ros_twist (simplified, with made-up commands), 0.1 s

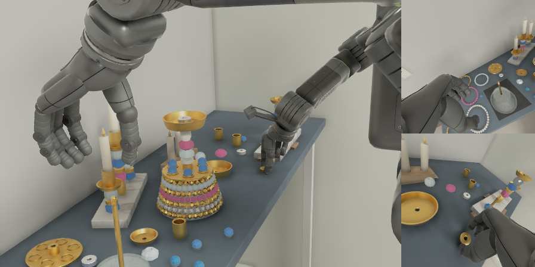R 364 -309 15, 18 9 -98, 45 -89 0, 14, tips 15 26 124, 15 66 126, 6 43 74, -10 40 66, -22 39 59. L 327 435 336, 1 -20 -98, -100 0 -1, 47, tips 15 -16 124, 21 -78 126, 4 -78 125, -12 -78 122, -27 -80 109. Base. Camera 13 841 518, 40 -86 -32, -91 -41 -5

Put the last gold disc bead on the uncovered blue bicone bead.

right_twist: {linear: {x: 0.000, y: 0.000, z: 0.000}, angular: {x: 0.00, y: 0.00, z: -0.04}}
right_gripper: {position: 0.000}
right_thumb: {thumb_x: 0.008, thumb_y: 0.048, thumb_z: -0.023}
right_index: {index_x: 0.010, index_y: -0.055, index_z: -0.021}
right_middle: {middle_x: 0.000, middle_y: 0.000, middle_z: -0.020}
right_ring: {ring_x: 0.000, ring_y: -0.003, ring_z: -0.025}
right_little: {little_x: 0.000, little_y: 0.000, little_z: -0.020}
left_twist: {linear: {x: 0.003, y: -0.003, z: 0.000}, angular: {x: 0.00, y: 0.00, z: 0.00}}
left_gripper: {position: 0.048}
left_thumb: {thumb_x: 0.000, thumb_y: 0.000, thumb_z: 0.000}
left_index: {index_x: 0.000, index_y: 0.000, index_z: 0.000}
left_middle: {middle_x: 0.000, middle_y: 0.000, middle_z: 0.000}
left_ring: {ring_x: 0.000, ring_y: 0.000, ring_z: 0.000}
left_little: {little_x: 0.000, little_y: 0.000, little_z: 0.000}
cmd_vel: {linear: {x: 0.000, y: 0.000}, angular: {z: 0.00}}
